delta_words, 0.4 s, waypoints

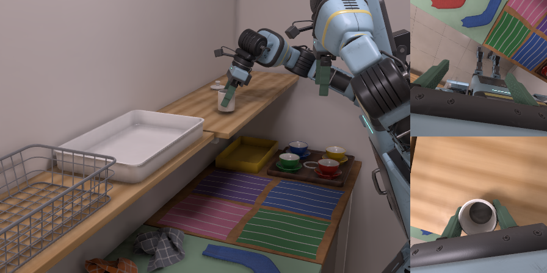R 63 441 1631, -42 91 -3, -5 1 100, 55. L 292 300 1260, 0 100 0, 12 0 99, 110. Base. Camera 842, 0 33 94, 100 0 0

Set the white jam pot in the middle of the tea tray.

R right 71 up 2 away 143 cw 8 close 7 L right 0
